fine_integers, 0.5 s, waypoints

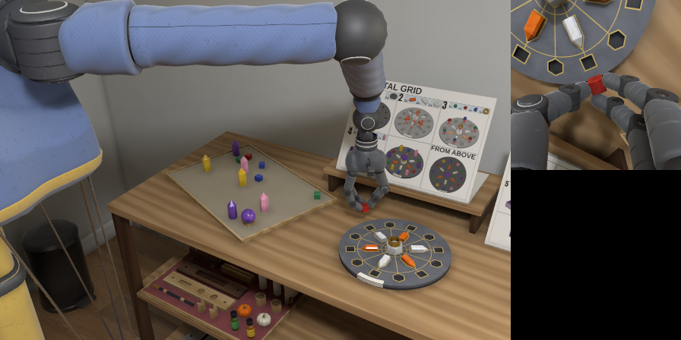R 768 -490 92, -1 0 -100, -64 77 0, 6, tips 0 -18 176, 15 17 178, -15 4 177. Base. Camera -412 -1238 981, 62 62 -48, 68 -73 -7
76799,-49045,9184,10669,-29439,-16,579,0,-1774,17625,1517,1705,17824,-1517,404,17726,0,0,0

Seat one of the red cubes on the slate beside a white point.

76834,-51692,5214,10908,-29386,125,0,0,-1165,17403,1517,832,17533,-1517,199,17631,0,-5,-3
